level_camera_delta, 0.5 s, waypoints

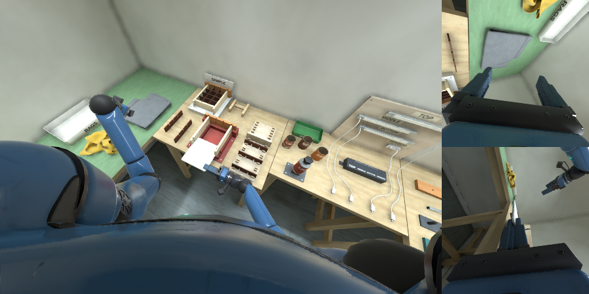R -79 733 318, -89 1 45, -1 -100 0, 4. L -485 510 533, -36 67 65, -83 -55 11, 94. Base. Camera 771, 0 85 52, 100 0 0

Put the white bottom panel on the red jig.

R503500506500500500515 L500500500 B500500500
